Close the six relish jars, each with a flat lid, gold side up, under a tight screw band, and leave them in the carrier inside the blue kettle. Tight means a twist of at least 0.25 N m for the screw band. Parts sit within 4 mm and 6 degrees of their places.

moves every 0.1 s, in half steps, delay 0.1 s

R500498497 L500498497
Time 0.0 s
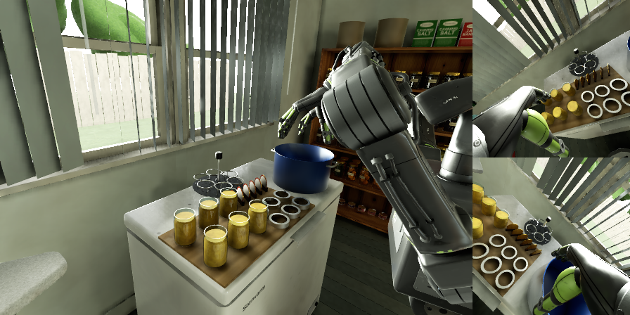C520 R580559488499600500411499547096t515488623i521606624m504606625r487607622l472604602e675533490 L549543416500600501589500455096t515512623i521394624m504394625r487393622l472396602e544513335

R500494497 L500494497
R500484497e500486500 L500484497e502486501
R500470497e502472501 L501470498e500470500
R500456497e500460500 L500458497e502458501
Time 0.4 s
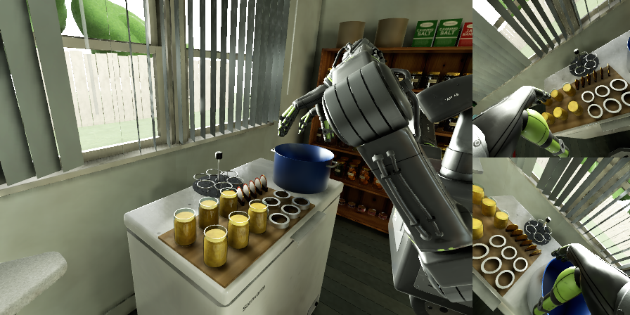C520 R580557488499600500411499547096t515488623i521606624m504606625r487607622l472604602e675531490 L549541416500600500589500455096t515512623i521394624m504394625r487393622l472396602e544512335

R500446497e500456497 L500448497e503456502
R500450497e498458499 L500450497e502458501
R500454497e500460500 L501456498e500460503
R501460498e502462501 L500462497e499460502
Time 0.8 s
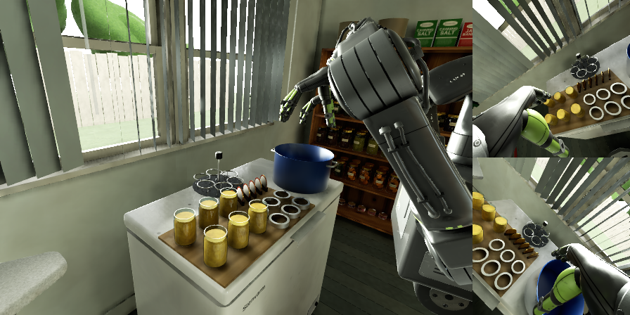C520 R580546488499600500411499546096t515488623i521606624m504606625r487607622l472604602e675522489 L549530416500600501589500455096t515512623i521394624m504394625r487393622l472396602e545502335

R501458498e502460501 L500458497e500458500
R500458497e500460500 L500458497e500458500
R500458497e500460500 L501460496e500460500
R501458496e500462500 L501460496e499460502
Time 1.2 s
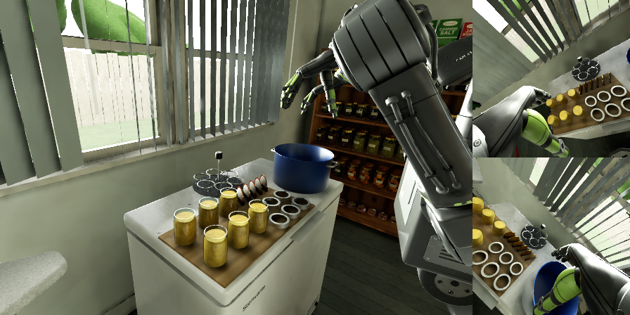C520 R580537488499600500411499547096t515488623i521606624m504606625r487607622l472604602e675511489 L549521417500600500589500455096t515512623i521394624m504394625r487393622l472396602e545491335

R501456496e500460500 L500458497e499460502
R500458497e500460500 L500456497e502458501
R500464497e500464503 L502462497e500460500
R502474497e502470504 L502474497e496466499
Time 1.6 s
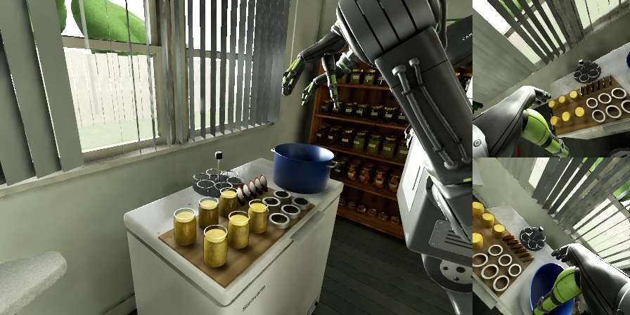C520 R580529488499600500411499547096t515488623i521606624m504606625r487607622l472604602e675504489 L549513417500600500589500455096t515512623i521394624m504394625r487393622l472396602e545484335

R502486497e502486504
hold
hold
hold
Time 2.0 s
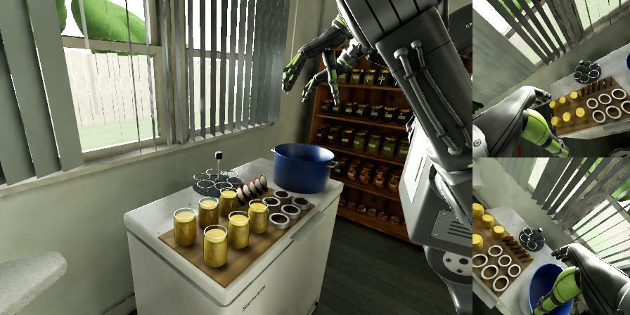C520 R580527488499600500411499547096t515488623i521606624m504606625r487607622l472604602e675500490 L549511417500600500589500455096t515512623i521394624m504394625r487393622l472396602e544480335

R501496496
B501500501
B506503510
B515508527
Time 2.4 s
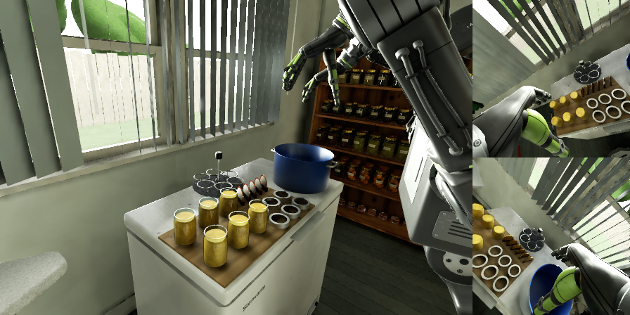C520 R579527488499600500411499546096t515488623i521606624m504606625r487607622l472604602e672500490 L549511416500600500590500456096t515512623i521394624m504394625r487393622l472396602e543480334

B524513544
B531517556
B534519560
B532518558
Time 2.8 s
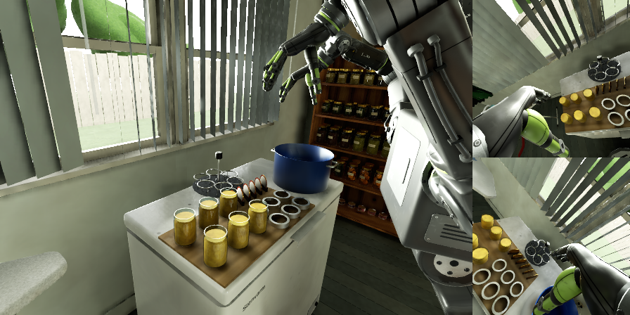C520 R552527479499600500406499533096t515488623i521606624m504606625r487607622l472604602e650499494 L532511404500600500595500468096t515512623i521394624m504394625r487393622l472396602e538480324

B526514548
B518510534
B508504515
hold
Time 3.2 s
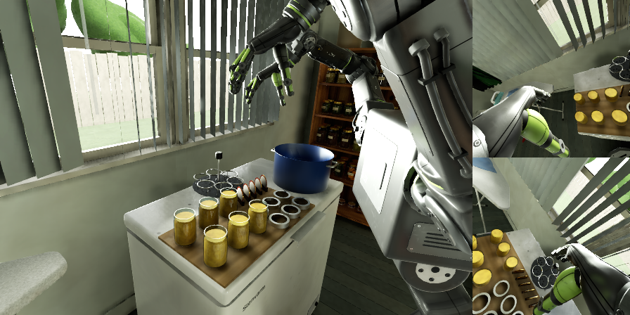C520 R526527467500600500402500521096t515488623i521606624m504606625r487607622l472604602e619501495 L515511390501600501598500480096t515512623i521394624m504394625r487393622l472396602e534480311

hold
hold
hold
hold
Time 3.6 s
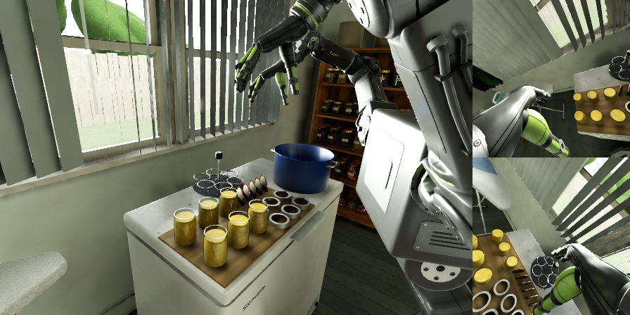C520 R529526469499600499402499521096t515488623i521606624m504606625r487607622l472604602e619500495 L518510392500600500598500480096t515512623i521394624m504394625r487393622l472396602e534480311

hold
hold
hold
hold
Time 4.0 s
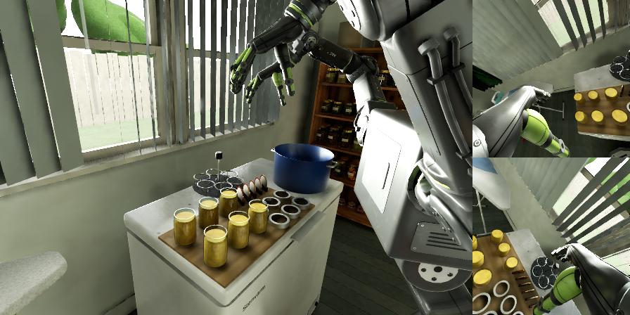C520 R527527468499600500402499521096t515488623i521606624m504606625r487607622l472604602e618500495 L517511391500600501598500480096t515512623i521394624m504394625r487393622l472396602e534480311

hold
R499498494497500500500
R497498488493502503500
R497500480485502504500
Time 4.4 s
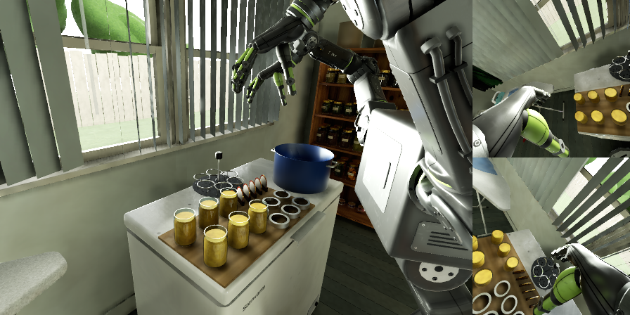C520 R527527467498600497402499522096t515488623i521606624m504606625r487607622l472604602e618501495 L517511391500600500598500480096t515512623i521394624m504394625r487393622l472396602e534480311

R499500474475504507500e508512506
R496498468467506508500e513514507
R496494458456508510500e511520508
R494490451446510510500e511528513
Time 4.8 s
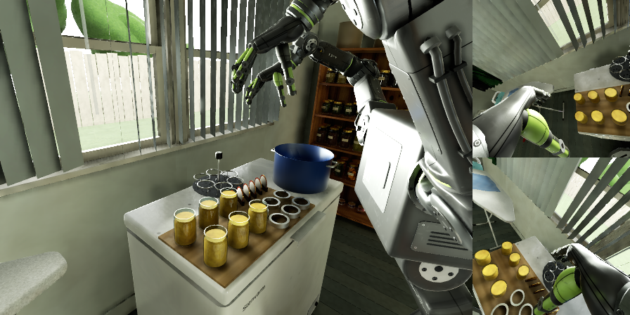C520 R526527461494597477403499525096t515488623i521606624m504606625r487607622l472604602e619503496 L517511391500600500598500480096t515512623i521394624m504394625r487393622l472396602e534480311

R491482444436512510500e511532513 L501498496
R491472441427514509500e511538515
R493460441416516506500e511542515
R494446444408516505500e510548517
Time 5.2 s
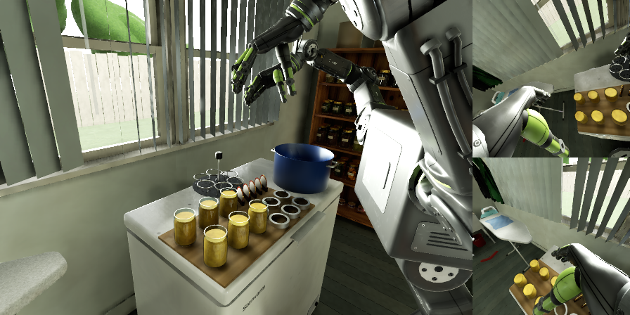C520 R523520446482567428406511533096t515488623i521606624m504606625r487607622l472604602e622511500 L517511391500600500598500480096t515512623i521394624m504394625r487393622l472396602e534480311

R494434454398516500500e505552516
R493422468389514493500e503554517
R493414485382512489500e498558516
R491412506375510481500e494560515
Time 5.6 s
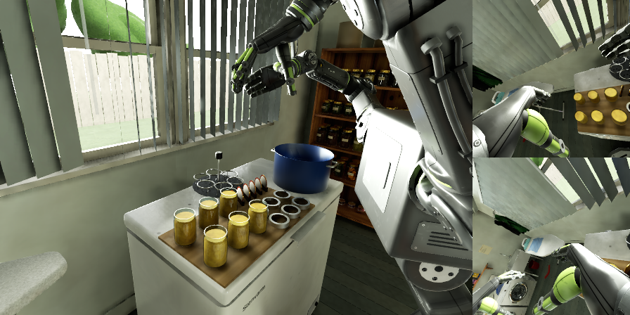C520 R521501439473494404411540522096t515488623i521606624m504606625r487607622l472604602e623522503 L517511391500600500598500480096t515512623i521394624m504394625r487393622l472396602e534480311

R487420525368506474500e489562515
R482434546365502469500
R474454563363498465500
R466478571363494460500
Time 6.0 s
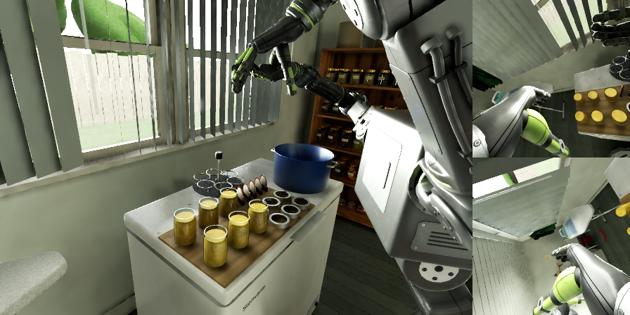C520 R517484451460422452424557470096t515488623i521606624m504606625r487607622l472604602e620536506 L517511391500600500598500480096t515512623i521394624m504394625r487393622l472396602e534480311

R462502573369494459500
R460522572378498461500
R462538569391504463500 L502498497
R469550564405510464500
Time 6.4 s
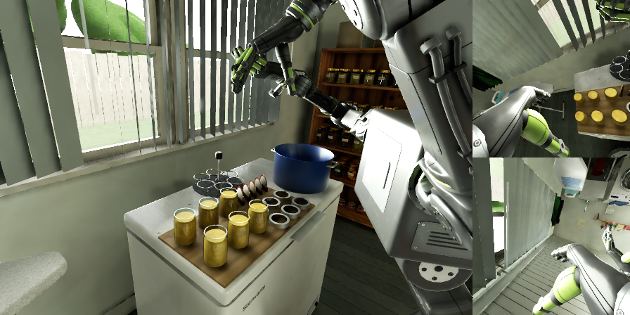C520 R507489470436428527438527426096t515488623i521606624m504606625r487607622l472604602e613545507 L517511391500600500598500480096t515512623i521394624m504394625r487393622l472396602e534480311

R475562558417516462500
R485574548425518458500
R494588533430516454500e480514500
R501602518429516451500e476516500
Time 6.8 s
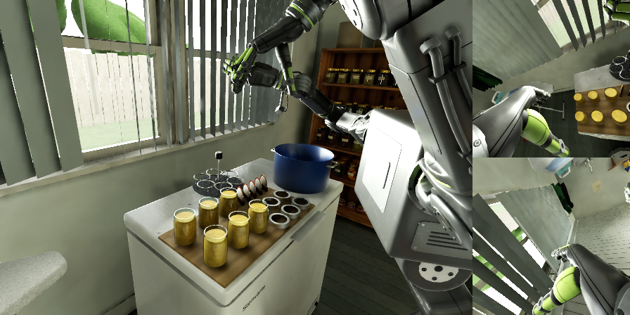C520 R502508483427479565433502425096t515488623i521606624m504606625r487607622l472604602e608549507 L517511391500600500598500480096t515512623i521394624m504394625r487393622l472396602e534480311

R508614503422516448500e477510501
R517616487412516448500e480504500
R525604476411518453500e483502500
R528586471419520459500e487500501
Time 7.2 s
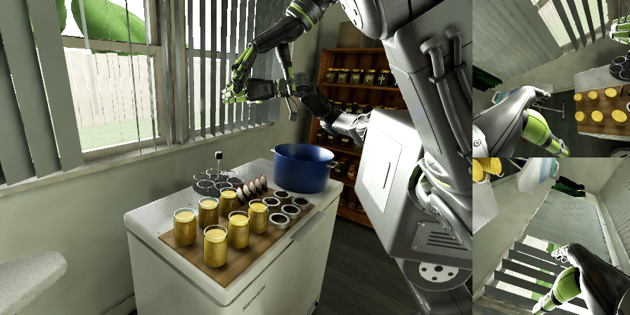C520 R505535481440548564423485439096t515488623i521606624m504606625r487607622l472604602e604550507 L517511391500600500598500480096t515512623i521394624m504394625r487393622l472396602e534480311

R528568468427522464500e487502501
R528556468436524469500e490498500
R528546468442524471500e488500499
R528536471448524472500e491496499
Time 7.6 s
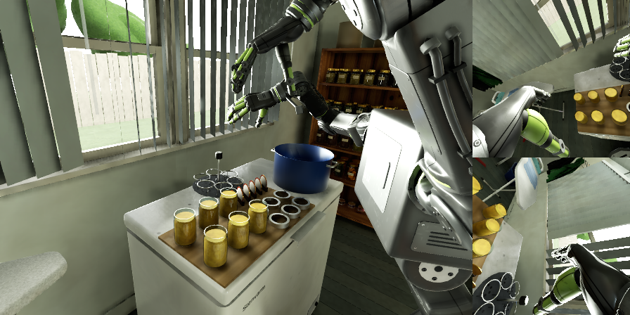C520 R512551474466586537409481463096t515488623i521606624m504606625r487607622l472604602e602550507 L517511391500600500598500480096t515512623i521394624m504394625r487393622l472396602e534480311

R528530471456524473500e488498499
R526524474463522476500e493498500
R525520476469520478500e491498499
R522514479474518481500e496498499
